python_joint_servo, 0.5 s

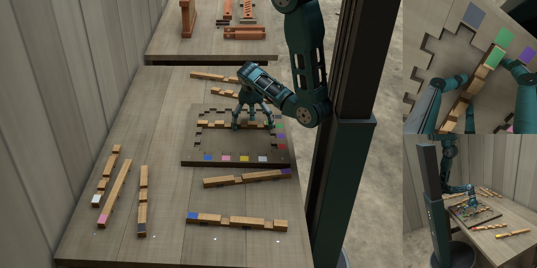R joints 45 -24 126 -29 -79 -137, 165 -167 22, -9 6 -99, 2 100 5, 94, tips 0 -14 153, 66 38 153, -66 38 153. Torso joints 761. Base. Camera 234 1083 890, 8 -80 -60, -100 -7 -4
arm.servo_j([0.789, -0.427, 2.205, -0.513, -1.376, -2.383])
arm.gripper.move(0.094)
arm.move_thumb(0.000, -0.014, 0.153)
arm.move_index(0.066, 0.038, 0.153)
arm.move_middle(-0.066, 0.038, 0.153)
torso.move(0.761)
base.move(0.000, 0.000, 0.000)

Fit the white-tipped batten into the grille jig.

arm.servo_j([0.790, -0.410, 2.331, -0.503, -1.500, -2.453])
arm.gripper.move(0.095)
arm.move_middle(-0.066, 0.038, 0.152)
